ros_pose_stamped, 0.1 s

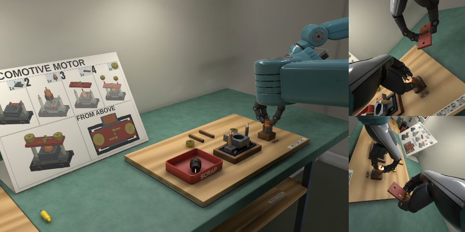R 520 -266 126, 0 0 -100, 75 66 0, 29, tips 14 25 124, 23 69 125, 7 70 125. L 488 -140 81, 0 0 -100, -99 15 0, 14, tips 15 -32 124, 24 -61 125, 6 -62 125. Base. Camera 114 822 472, 57 -74 -36, -79 -61 1
right_pose: {position: {x: 0.5201, y: -0.2661, z: 0.1257}, orientation: {x: 0.414, y: 0.910, z: 0.001, w: 0.000}}
right_gripper: {position: 0.0289}
right_thumb: {thumb_x: 0.0141, thumb_y: 0.0253, thumb_z: 0.1242}
right_index: {index_x: 0.0231, index_y: 0.0691, index_z: 0.1253}
right_middle: {middle_x: 0.0070, middle_y: 0.0695, middle_z: 0.1254}
left_pose: {position: {x: 0.4875, y: -0.1399, z: 0.0808}, orientation: {x: -0.652, y: 0.758, z: -0.001, w: 0.001}}
left_gripper: {position: 0.0140}
left_thumb: {thumb_x: 0.0153, thumb_y: -0.0323, thumb_z: 0.1235}
left_index: {index_x: 0.0242, index_y: -0.0610, index_z: 0.1251}
left_middle: {middle_x: 0.0064, middle_y: -0.0617, middle_z: 0.1249}
base: {forward: 0.0000, left: 0.0000, turn_left: 0.000}

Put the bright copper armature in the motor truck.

right_pose: {position: {x: 0.5200, y: -0.2660, z: 0.1259}, orientation: {x: 0.414, y: 0.910, z: 0.001, w: 0.000}}
right_gripper: {position: 0.0140}
right_thumb: {thumb_x: 0.0152, thumb_y: 0.0403, thumb_z: 0.1203}
right_index: {index_x: 0.0225, index_y: 0.0618, index_z: 0.1232}
right_middle: {middle_x: 0.0062, middle_y: 0.0618, middle_z: 0.1225}
left_pose: {position: {x: 0.4875, y: -0.1399, z: 0.0970}, orientation: {x: -0.652, y: 0.759, z: -0.002, w: 0.001}}
left_gripper: {position: 0.0002}
left_thumb: {thumb_x: 0.0166, thumb_y: -0.0459, thumb_z: 0.1190}
left_index: {index_x: 0.0227, index_y: -0.0537, index_z: 0.1229}
left_middle: {middle_x: 0.0060, middle_y: -0.0540, middle_z: 0.1219}
base: {forward: -0.0001, left: 0.0000, turn_left: 0.000}
